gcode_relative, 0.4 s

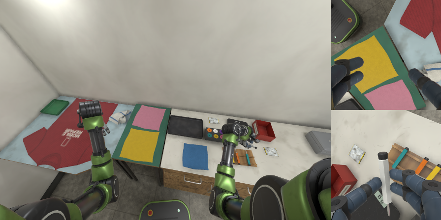R 430 -563 1034, -21 -53 -82, -45 80 -40, 10, tips 0 -14 145, 12 13 147, -12 13 147. L 528 332 1150, -1 0 -100, 75 66 0, 66, tips 0 42 145, 12 -41 146, -12 -41 146. Base. Camera 111 -6 1771, 65 -4 -76, -7 -100 0

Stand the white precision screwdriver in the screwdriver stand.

T1 G91 G1 X46.3 Y75.3 Z0.9 A-11.0 B12.6 C13.1 S0.0
T1 M100 (index) 0.0 -1.1 -0.5
T1 M100 (middle) 0.0 -1.2 -0.5
T2 G91 G1 X0.0 Y0.4 Z-0.1 A0.0 B0.0 C0.0 S65.9
